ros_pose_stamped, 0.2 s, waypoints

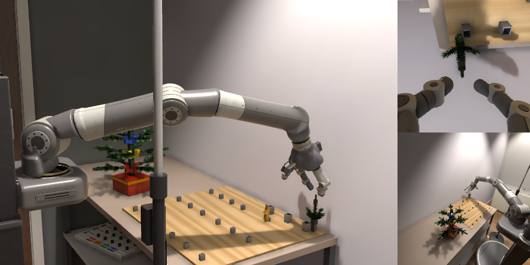R 877 -295 930, 44 7 -89, 2 100 9, 30, tips 0 -28 176, 30 125 157, 0 25 178, -30 124 157. Base. Camera -204 -1408 1436, 48 85 -21, 87 -49 1
pose: {position: {x: 0.8771, y: -0.2952, z: 0.9301}, orientation: {x: 0.018, y: 0.973, z: 0.040, w: 0.227}}
gripper: {position: 0.0302}
thumb: {thumb_x: 0.0000, thumb_y: -0.0280, thumb_z: 0.1756}
index: {index_x: 0.0303, index_y: 0.1246, index_z: 0.1569}
middle: {middle_x: 0.0000, middle_y: 0.0255, middle_z: 0.1779}
ring: {ring_x: -0.0303, ring_y: 0.1242, ring_z: 0.1568}
base: {forward: 0.0000, left: 0.0000, turn_left: 0.000}

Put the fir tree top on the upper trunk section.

pose: {position: {x: 0.8784, y: -0.2954, z: 0.9201}, orientation: {x: 0.012, y: 0.972, z: 0.039, w: 0.232}}
gripper: {position: 0.0301}
thumb: {thumb_x: 0.0000, thumb_y: -0.0282, thumb_z: 0.1756}
index: {index_x: 0.0303, index_y: 0.1249, index_z: 0.1567}
middle: {middle_x: 0.0000, middle_y: 0.0256, middle_z: 0.1779}
ring: {ring_x: -0.0303, ring_y: 0.1237, ring_z: 0.1575}
base: {forward: -0.0001, left: 0.0000, turn_left: 0.000}
